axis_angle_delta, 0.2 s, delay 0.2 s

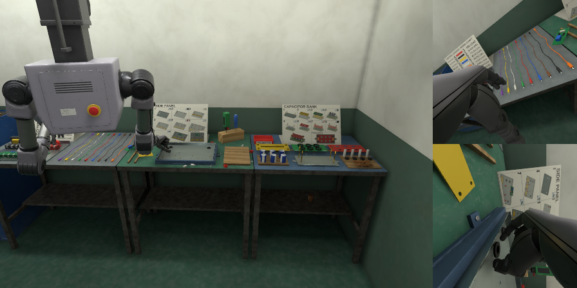R 602 -306 821, 11 -68 -72, 99 0 14, 23, tips 15 20 124, 23 71 126, 5 43 74, -11 40 66, -27 38 59. L 460 309 1008, 0 0 -100, -100 0 0, 96, tips 15 12 123, 26 -105 124, 5 -106 125, -16 -106 122, -40 -102 103. Base. Camera -1129 -309 1599, 90 -17 -40, -19 -98 -1

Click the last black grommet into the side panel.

right position: -0.2 0.0 1.1; rotation: 0.92 -0.06 -0.38 10.8; gripper: 1.2; thumb: -0.1 0.8 0.1; index: -0.1 -0.9 0.0; middle: 0.0 0.0 0.0; ring: 0.0 0.0 0.0; little: 0.0 0.0 0.0
left position: -0.1 0.0 0.0
base: 0.0 0.0 0.0
